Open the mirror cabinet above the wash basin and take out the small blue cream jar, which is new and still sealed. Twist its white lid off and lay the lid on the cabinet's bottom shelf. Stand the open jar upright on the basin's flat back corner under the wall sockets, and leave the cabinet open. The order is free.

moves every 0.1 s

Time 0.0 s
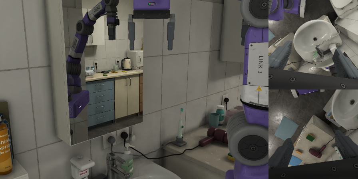C513 R614514481500600500400500505094e648495427 L511514424500600500400500505094e572487395

hold
hold
L499502500
L497506499499500498500
L494510499499501497500
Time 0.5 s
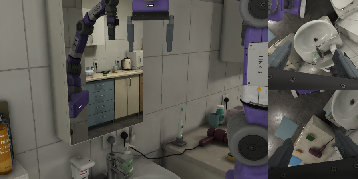C513 R614514481500600500400500505094e648495427 L510516424502600499400502505094e571487395

L491513500498501496500e487501497
L490517500497501495500e484502496
L490522501497501494500e482502498
L489526502496502494500e480503500
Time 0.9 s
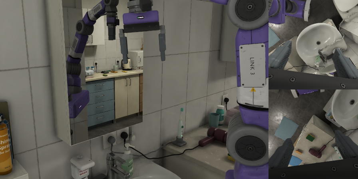C513 R614514481500600500400500505094e648495427 L506524424510599495401510507094e565488394

L488530503495503493500e477503502
L489534504493504493500e475504504
L490537506492504492500e474506507
L492540508490505492500e473507511
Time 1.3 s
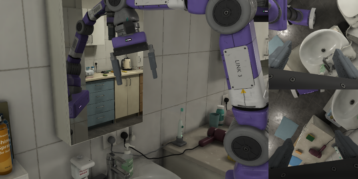C513 R614514481500600500400500505094e648495427 L501539426520596483403522511094e554490396

L495543510489507493500e473508514
L498545512488509493500e474509518
L500546513486510494500
L503546513485511495500
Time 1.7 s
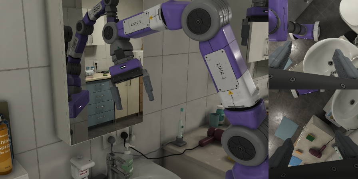C513 R614514481500600500400500505094e648495427 L501559431526589461408535518094e543494404

L505545514484513497500
L506543516484515499500e487513538
L506541519485516501500e494513544
L506540525486517504500e501515550
